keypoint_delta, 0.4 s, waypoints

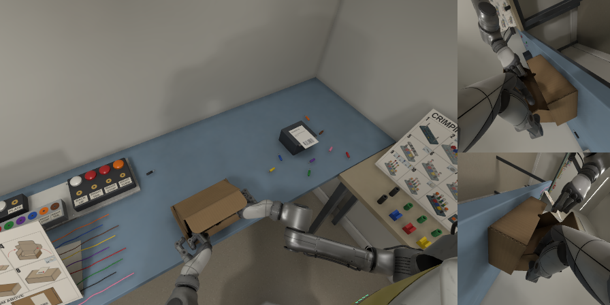R 40 824 455, -51 20 84, -86 0 -52, 0, tips 18 42 122, 20 55 121, 7 49 68, -11 47 61. L -116 823 303, -51 23 83, -85 1 -53, 12, tips 16 -29 122, 18 -68 122, 7 -47 73, -11 -44 66. Base. Camera 927, 1 79 61, 100 -2 0

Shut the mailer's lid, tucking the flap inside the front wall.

R499501500501501499501501499t501521490i503485491m500499501r500499500 L462445480497563465494547480t500501500i499496500m500500507r500501504 B500500500
